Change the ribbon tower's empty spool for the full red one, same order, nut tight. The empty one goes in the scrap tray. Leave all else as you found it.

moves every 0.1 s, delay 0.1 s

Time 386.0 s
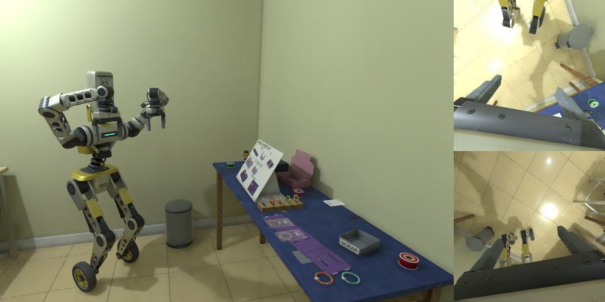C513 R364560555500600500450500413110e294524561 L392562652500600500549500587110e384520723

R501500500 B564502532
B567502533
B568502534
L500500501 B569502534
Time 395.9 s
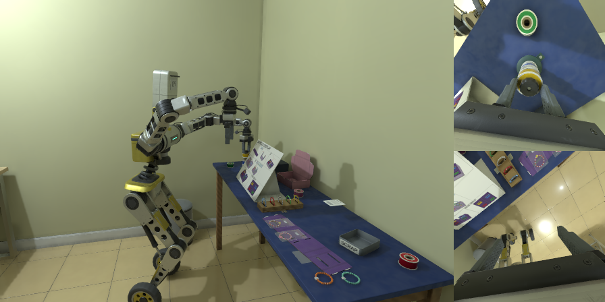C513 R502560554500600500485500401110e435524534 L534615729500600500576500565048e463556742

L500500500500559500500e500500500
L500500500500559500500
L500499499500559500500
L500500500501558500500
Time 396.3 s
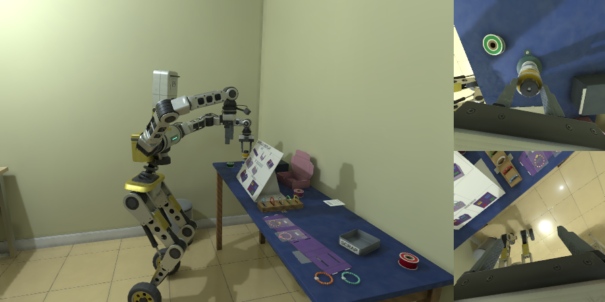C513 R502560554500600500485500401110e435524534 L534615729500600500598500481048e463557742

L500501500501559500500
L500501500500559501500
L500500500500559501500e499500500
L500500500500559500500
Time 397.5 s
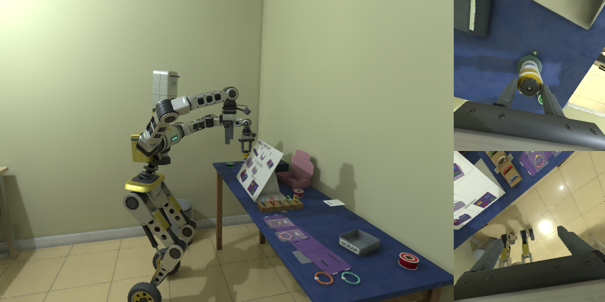C513 R502560554500600500485500401110e435524534 L534615729500600500403500474048e464560743

L500500501500558501500
L500500500500558500500e500499500
L500500500500559500500
L500500500500559500500
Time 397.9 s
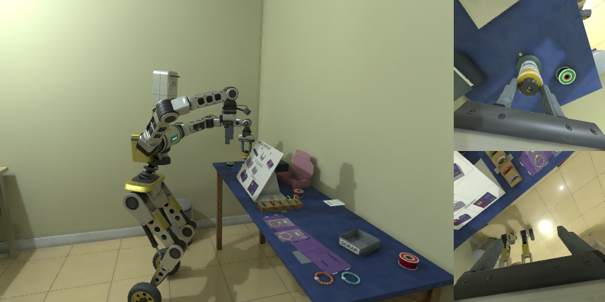C513 R502560554500600500485500401110e435524534 L534615729500600500419500559048e464561743

L500501500500559501500
L500500500500555501500
L500500500500534500500
hold
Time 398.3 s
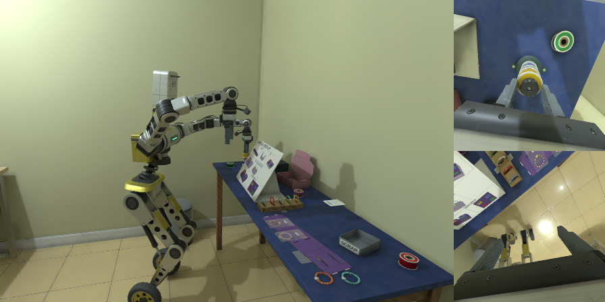C513 R502560554500600500485500401110e435524534 L534615729499600500493500600048e464562743

hold
L500500500500500500500
hold
L500500500500500500473
hold
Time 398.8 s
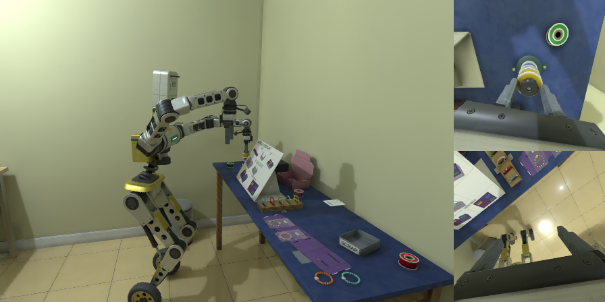C513 R502560554500600500485500401110e435524534 L534615729500600500504500600048e464562743

hold
hold
L500500500500496500500
L500500500500475500500e501496499
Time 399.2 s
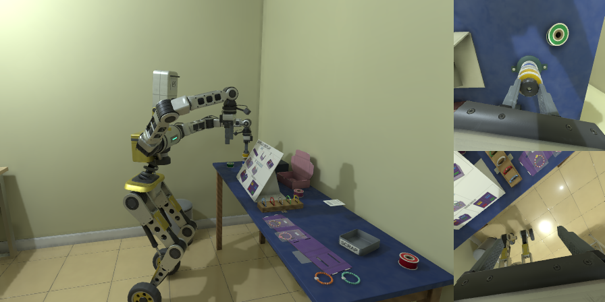C513 R502560554500600500485500401110e435524534 L534615729500600500504500600034e464562743

L500500500500453500500
L500500500500443500500
L500500500500441500500
L500500500500441500500
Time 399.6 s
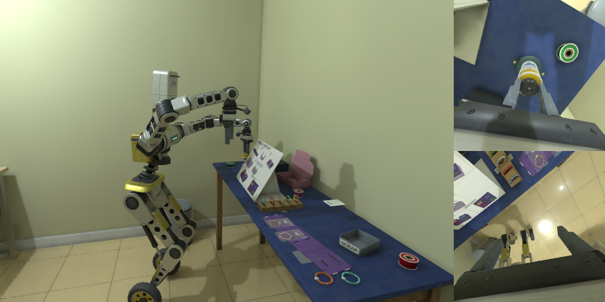C513 R502560554500600500485500401110e435524534 L534615729500600500447500585034e464561743

L500500500500441499500e500495500
L500500500501441499500
L500500500500441500500
L500500500500441500500
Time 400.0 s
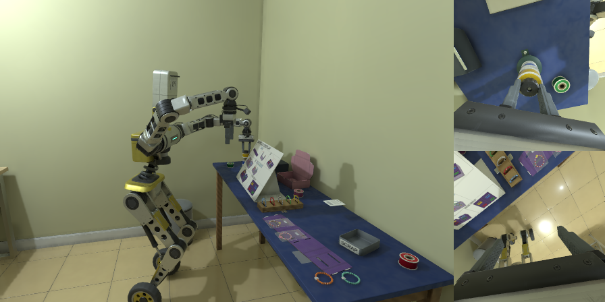C513 R502560554500600500485500401110e435524534 L534615729500600500401500511034e464560743

L500500500500441500500
L500500500500442500500
L500500500500442499500
L500500500500441499500e499495500
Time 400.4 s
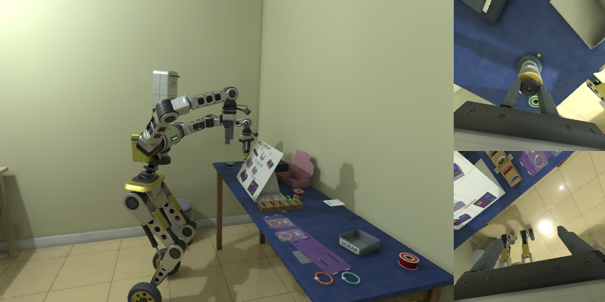C513 R502560554500600500485500401110e435524534 L534615729500600500429500430034e464560743

L500500500500441500500
L500500500501441500500
L500500500501441500500
L500500500500441500500
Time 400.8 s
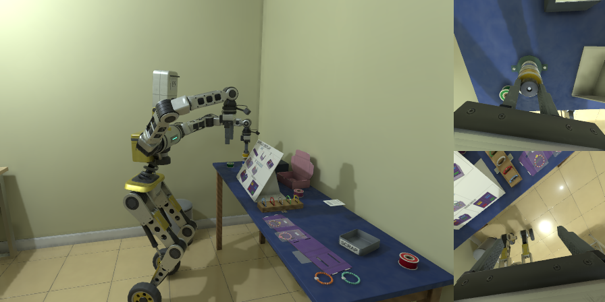C513 R502560554500600500485500401110e435524534 L534615729500600500510500401034e464559742

L500500500501441500500
L500500500501441500500e501495498
L500500500500441500500
L500500500500441500500
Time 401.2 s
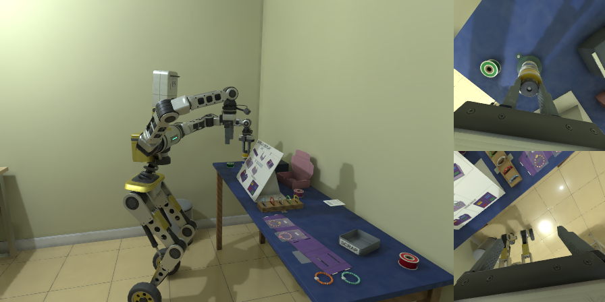C513 R502560554500600500485500401110e435524534 L534615729500600500584500446034e464558742

L500500500500441500500
L500500500500441500500
L500500500500441500500e499495499
L500500500500441500500
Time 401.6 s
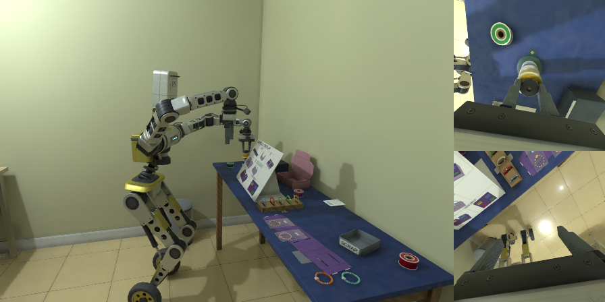C513 R502560554500600500485500401110e435524534 L534615729500600500595500532034e463557742

L500500500500445500500
L500500500500466500500
hold
hold
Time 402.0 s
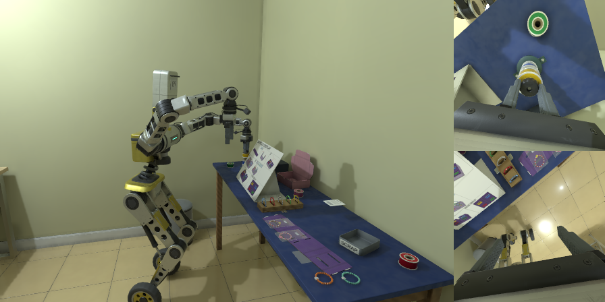C513 R502560554500600500485500401110e435524534 L534615729500600500548500588034e463556742

hold
L500500500500500500514
hold
hold
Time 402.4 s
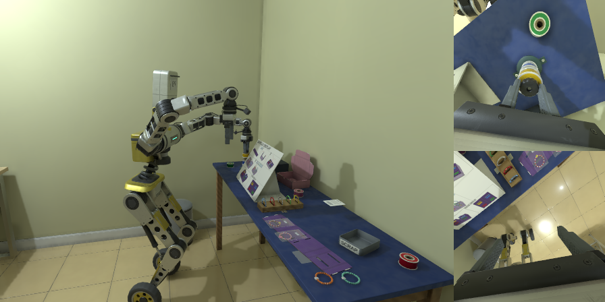C513 R502560554500600500485500401110e435524534 L534615729500600500547500588048e463556742

hold
L500500500500513500500
L500500500500537500500
L500500500500553500500
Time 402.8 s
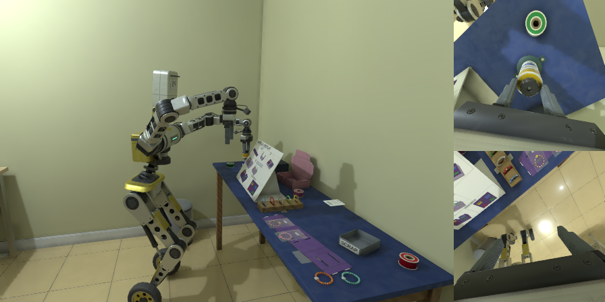C513 R502560554500600500485500401110e435524534 L534615729500600500560500580048e464556742

L500500500500558500500
L500500500500559500500e500500500
L500500500500559500500
L500499500500559500500
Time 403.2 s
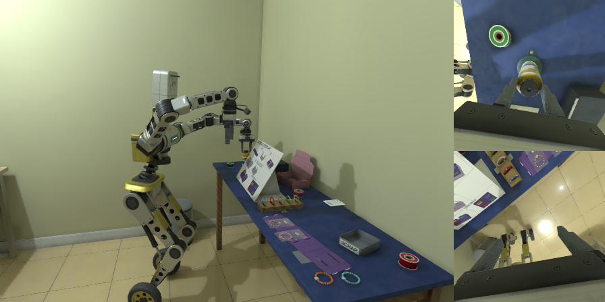C513 R502560554500600500485500401110e435524534 L534615729500600500600500504048e463557742

L500500500500559500500
L500500500500559500500
L500501500500558500500
L500500500500558500500e499499500
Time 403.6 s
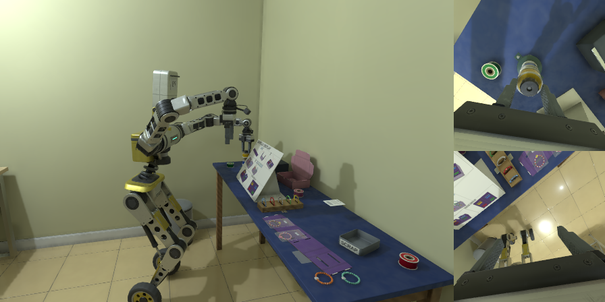C513 R502560554500600500485500401110e435524534 L534615729500600500565500424048e464558742

L500500500500559500500
L500500500500559500500
L500500500500559500500
L500500500500559500500
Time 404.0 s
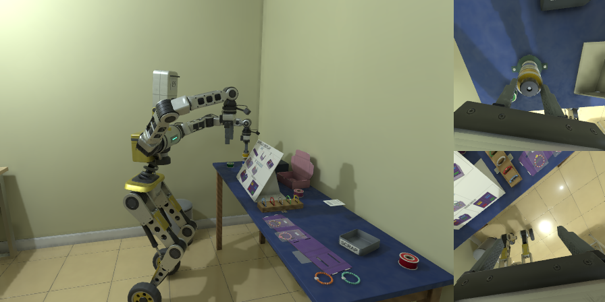C513 R502560554500600500485500401110e435524534 L534615729500600500482500402048e464559742

L500500500500558500500
L500500500500558500500e500499500
L500500500500559500500
L500500500500559500500
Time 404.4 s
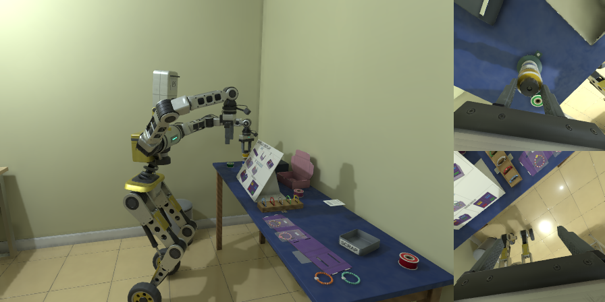C513 R502560554500600500485500401110e435524534 L534615729500600500412500452048e463560743

L500500500500559500500
L500500500500559501500
L500500500500558501500e500499499
L500500500500558500500
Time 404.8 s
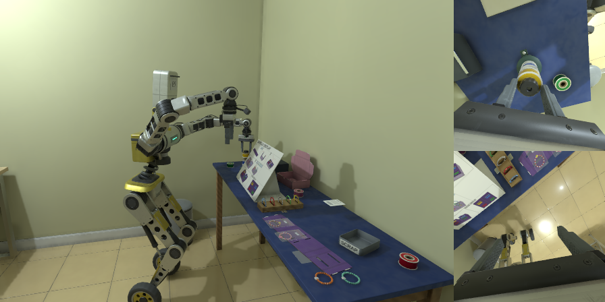C513 R502560554500600500485500401110e435524534 L534615729500600500408500539048e464561743

L500500500500559500500
L500501501500559500500
L500500500500559500500
L500500500500545500500
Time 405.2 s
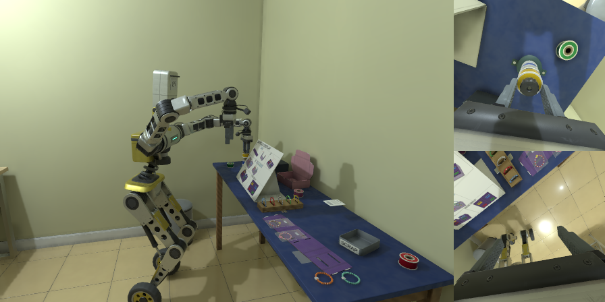C513 R502560554500600500485500401110e435524534 L534615729500600500473500596048e463561743

L500500500500522500500
hold
hold
L500500500500499500473
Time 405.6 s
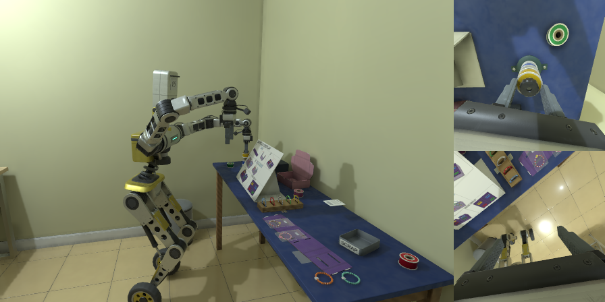C513 R502560554500600500485500401110e435524534 L534615729500600500503500600048e463562743

hold
hold
hold
L500500500501496500500
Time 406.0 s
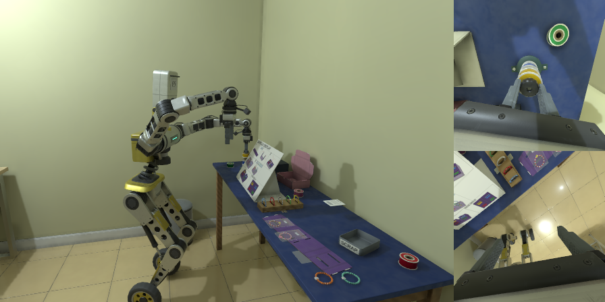C513 R502560554500600500485500401110e435524534 L534615729500600500503500600034e463562743

L501500500501475500500e501495498
L501500500500453500500
L501500500500443500500
L501500500500441500500
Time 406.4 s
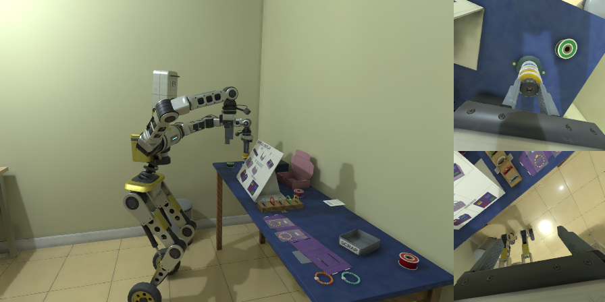C513 R501560554500600500485500401110e435524534 L534615729500600500456500590034e464561743

L500500500501441500500
L500500500501441500500
L500500500500441500500e500496499
L500500500500441500500
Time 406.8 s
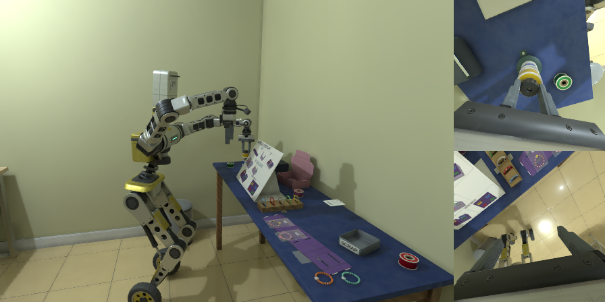C513 R502560554500600500485500401110e435524534 L534615729500600500402500522034e464561743

L500500500501441500500
L500500500500441500500
L500500500500441499500
L500500500501441499500e499496500
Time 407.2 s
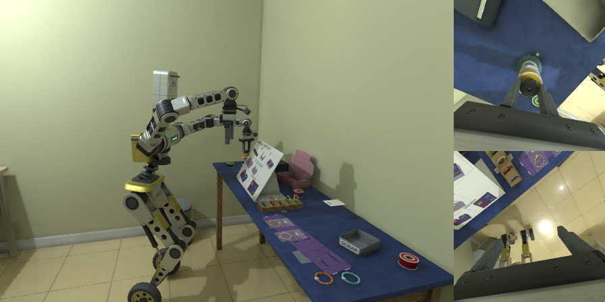C513 R502560554500600500485500401110e435524534 L534615729500600500422500437034e464560742

L500499500500441500500
L500499500500442500500
L499499500501442499500
L499499500501441499500
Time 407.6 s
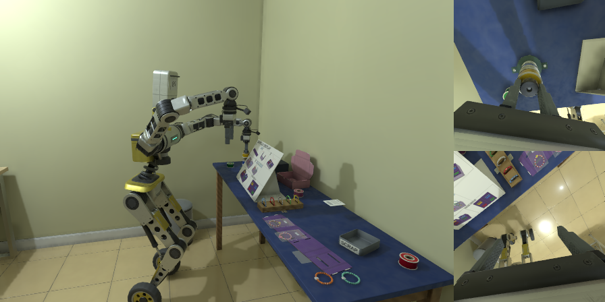C513 R502560554500600500485500401110e435524534 L535615729500600500500500400034e464559742

L499499500500441500500e500495499
L499499500500441500500
L499499500500441500500
L500499499500441500500
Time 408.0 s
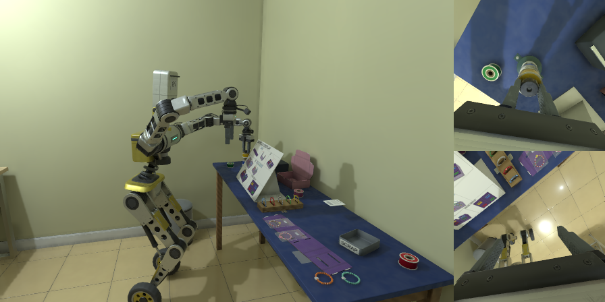C513 R502560554500600500485500401110e435524534 L534615729500600500578500438034e463558742

L500499499500441500500
L500499499500441500500e500495498
L500499499500441500500
L500499499500441500500
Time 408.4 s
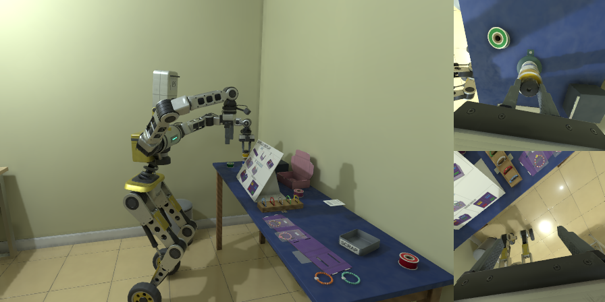C513 R502560554500600500485500401110e435524534 L534614729500600500597500522034e464557742

L500499499500441500500
L500499499500445499500
L500499500500466500500
hold
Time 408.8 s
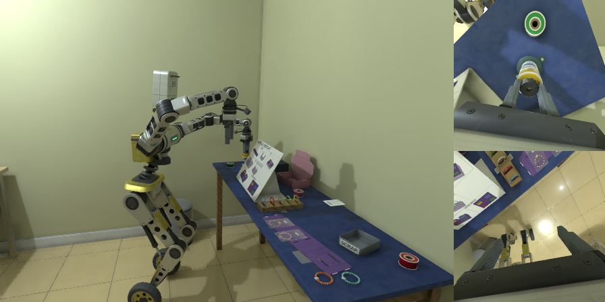C513 R502560554500600500485500401110e435524534 L534614729500600500550500587034e463556742

hold
hold
L501500499500500500513
hold
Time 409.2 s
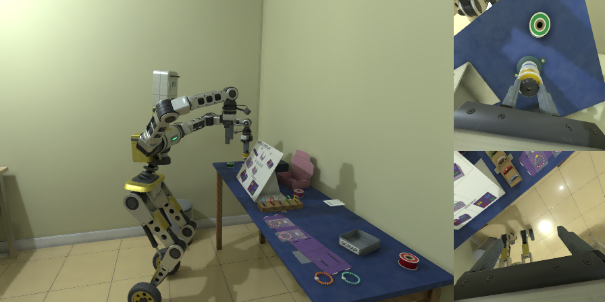C513 R502560554500600500485500401110e435524534 L534614729499600500547500588035e464556742

L500500500
hold
L499500501500511500500
L500500500500531500500
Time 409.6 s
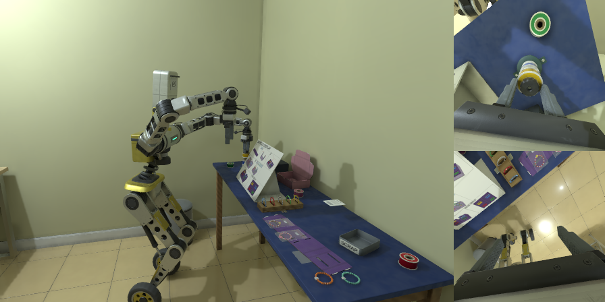C513 R502560554500600500485500401110e435524534 L534614729500600500549500587047e464556741

L500501500500545500500e500499500
L500501500500550500500
L500500500500550500500
L500500501500550500500
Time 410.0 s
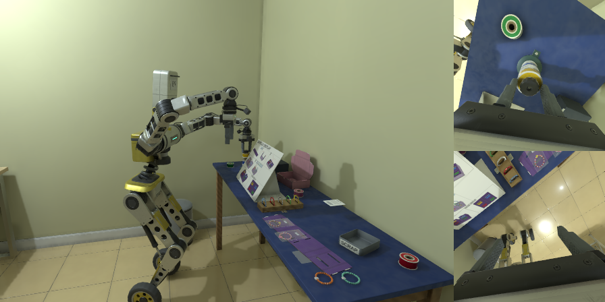C513 R502560554500600500485500401110e435524534 L534614729500600500592500538047e464556742

L500500500500550500500
L500500500500550500500
L500500500500550500500
L500500500500550500500e500499500
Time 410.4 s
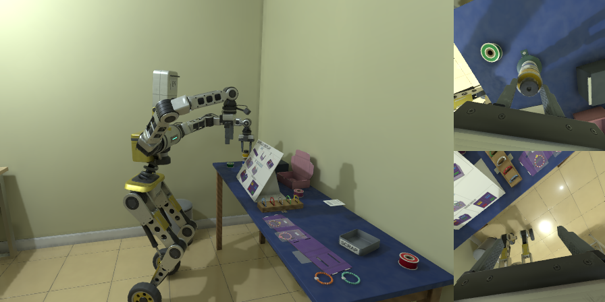C513 R502560554500600500485500401110e435524534 L534614729500600500593500464047e464558742

L500500500500550500500
L500500499500550500500
L500501500500538500500
L500500500500518500500
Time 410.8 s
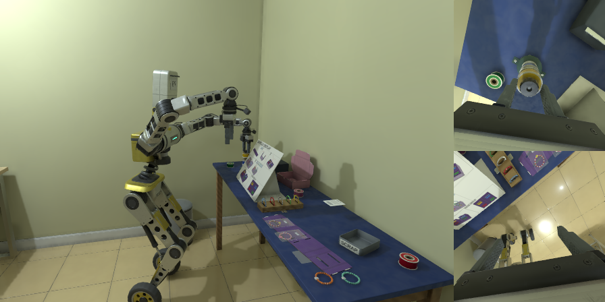C513 R502560554500600500485500401110e435524534 L534615729500600500544500410047e464558742

hold
hold
L500500500500500500473
hold
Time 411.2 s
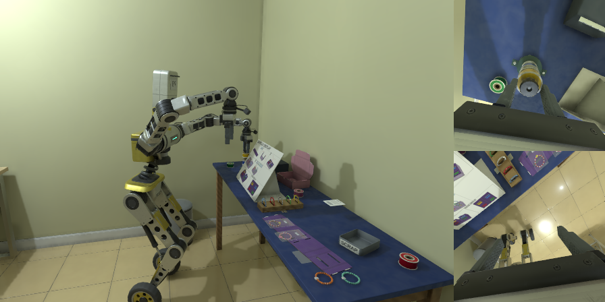C513 R502560554500600500485500401110e435524534 L534614729500600500536500407047e464558742

hold
hold
L500500500500496500500
L500499500500478500500
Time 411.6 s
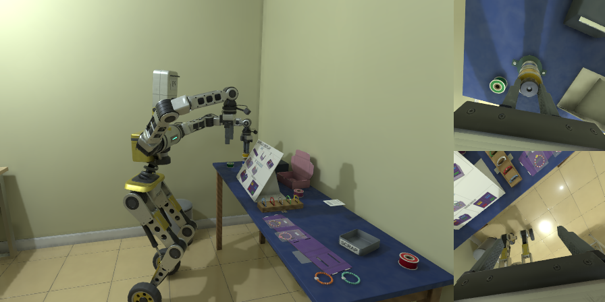C513 R502560554500600500485500401110e435524534 L534614729500600500537500407035e463558742

L500498500500460500500
L500498500500452500500
L500498500500450500500e500494498
L500498500500449500500
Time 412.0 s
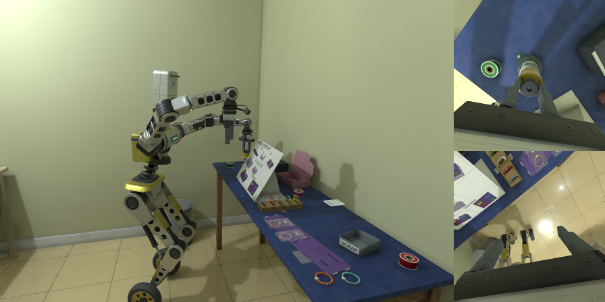C513 R502560554500600500485500401110e435524534 L534614729500600500583500444035e464558742

L500497500500449500500
L500497500500450499500
L500497500501450499500
L500497500501449500500
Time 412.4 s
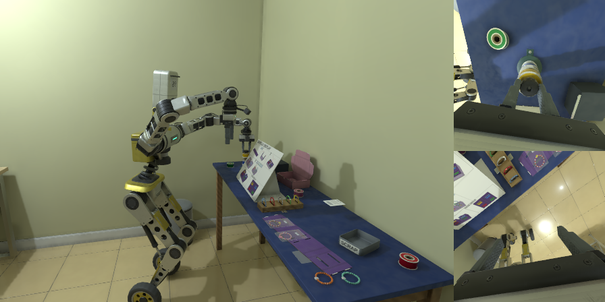C513 R502560554500600500485500401110e435524534 L534614729500600500599500517035e463557742

L500496500500449500500
L499497500500450499500e499495500
L499500501500454500500
L500499500500471500500
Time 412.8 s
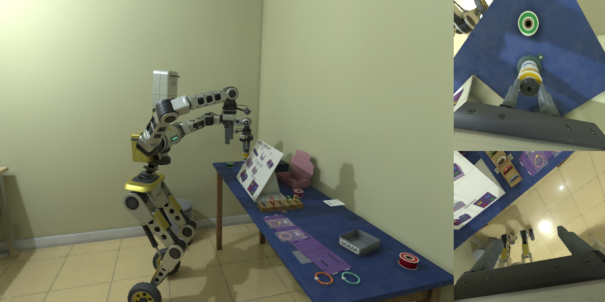C513 R502560554500600500485500401110e435524534 L534613729500600500559500580035e463556742

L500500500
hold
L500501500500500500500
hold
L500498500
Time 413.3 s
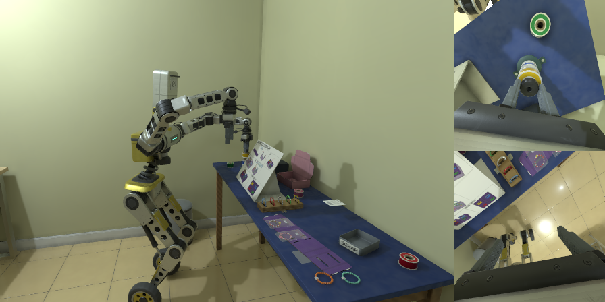C513 R502560554500600500485500401110e435524534 L534613729500600500545500589035e463555742

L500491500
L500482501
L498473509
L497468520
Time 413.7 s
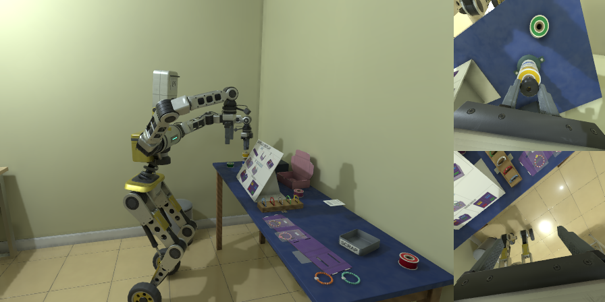C513 R502560554500600500485500401110e435524534 L534608730500600500545500589035e463554741

L495475533
L493489540
L494512536
L496532527
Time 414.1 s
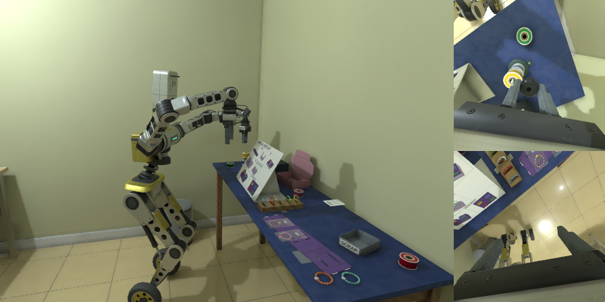C513 R502560554500600500485500401110e435524534 L531600744500600500545500589035e460552744

L497543521
L497546518
L497546517e499512504
L498546517500500500500e502513501
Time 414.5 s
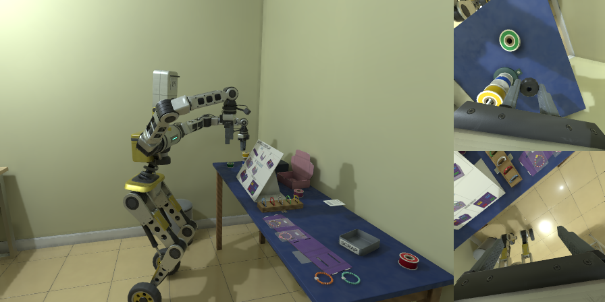C513 R502560554500600500485500401110e435524534 L530619753500600500545500589035e458559747

L498545516
L498544514
L498537509
L499529503
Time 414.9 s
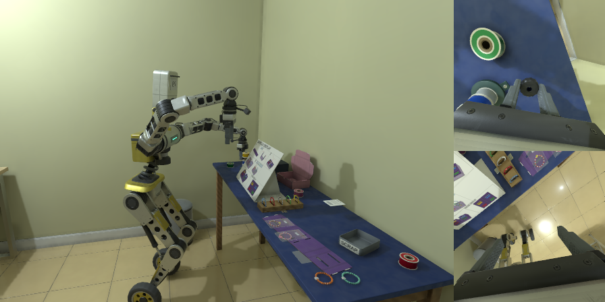C513 R502560554500600500485500401110e435524534 L528638760500600500545500589035e459566747

L500521500
L501514500
L500507500
hold
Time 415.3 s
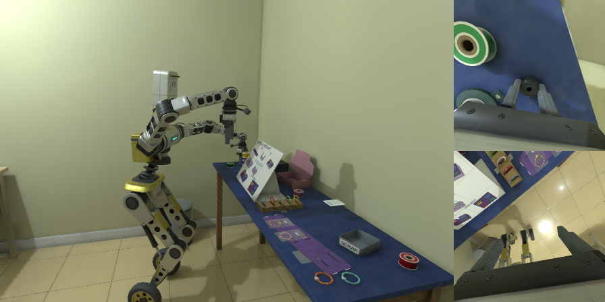C513 R502560554500600500485500401110e435524534 L528647760500600500545500589035e461570746

hold
hold
L501500500500500500525
hold
hold
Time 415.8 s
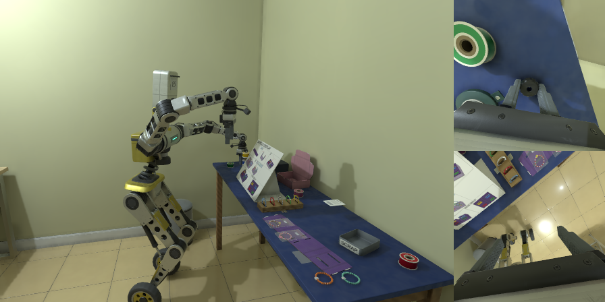C513 R502560554500600500485500401110e435524534 L528647760500600500545500589039e461570746

hold
L500494500
L500483500500502500500
L500470500500503500500
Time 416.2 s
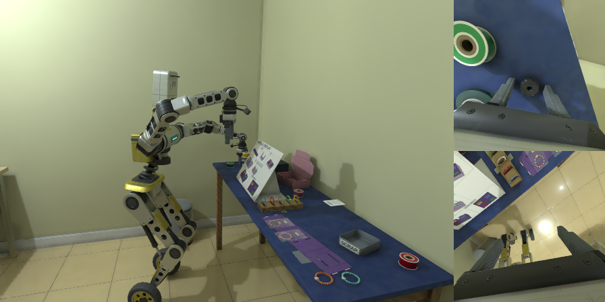C513 R502560554500600500485500401110e435524534 L529646760500600500545500589060e461570746

L500459500500504500500
L500453499500505500500
L500450500500506500500
L500450500500506501500
